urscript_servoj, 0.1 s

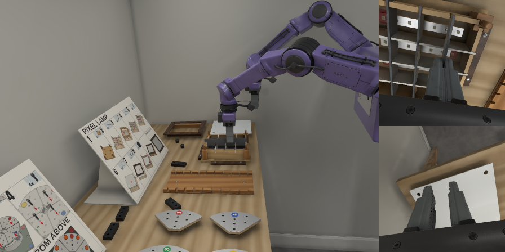R joints 144 19 0 94 -5 -58 18, 531 -341 131, 0 0 -100, 0 100 0, 23. L joints 114 -15 27 55 -1 -73 66, 591 -13 80, 1 0 -100, -17 99 0, 2. Torso joints 776. Base. Camera 348 1060 531, 34 -88 -33, -94 -33 -8
servoj([2.5058, 0.3349, 0.0073, 1.6428, -0.0875, -1.0116, 0.3068]) # right
rq_move(192) # right
servoj([1.9961, -0.2644, 0.4777, 0.9529, -0.0261, -1.2679, 1.1434]) # left
rq_move(250) # left
set_torso([0.776])
set_base([0.000, 0.000, 0.0000])

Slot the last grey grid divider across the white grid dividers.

servoj([1.9748, -0.2689, 0.4715, 0.9395, -0.0293, -1.2612, 1.1391]) # left
rq_move(255) # left
